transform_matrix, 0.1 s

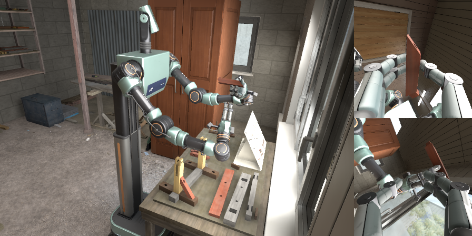R 576 -101 512, -17 80 58, 29 -52 80, 39, tips 0 -28 146, 12 27 147, -12 27 147. L 596 -56 629, -19 -84 52, 9 51 86, 17, tips 0 17 145, 12 -17 146, -12 -17 146. Base. Camera 781 -1169 915, -37 84 -40, 91 41 3
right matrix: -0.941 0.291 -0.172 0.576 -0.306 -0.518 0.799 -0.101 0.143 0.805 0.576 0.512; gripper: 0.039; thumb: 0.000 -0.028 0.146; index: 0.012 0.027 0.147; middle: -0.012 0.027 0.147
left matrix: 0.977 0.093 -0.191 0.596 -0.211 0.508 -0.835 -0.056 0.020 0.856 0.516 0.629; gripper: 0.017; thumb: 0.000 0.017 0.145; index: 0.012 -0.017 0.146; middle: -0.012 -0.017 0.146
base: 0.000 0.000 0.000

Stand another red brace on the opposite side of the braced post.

right matrix: -0.969 0.169 -0.182 0.570 -0.248 -0.625 0.740 -0.098 0.012 0.762 0.648 0.530; gripper: 0.038; middle: -0.012 0.028 0.147
left matrix: 0.977 0.093 -0.191 0.596 -0.211 0.507 -0.835 -0.056 0.019 0.857 0.515 0.629; gripper: 0.003; thumb: 0.000 -0.012 0.129; index: 0.012 0.008 0.135; middle: -0.012 0.009 0.134
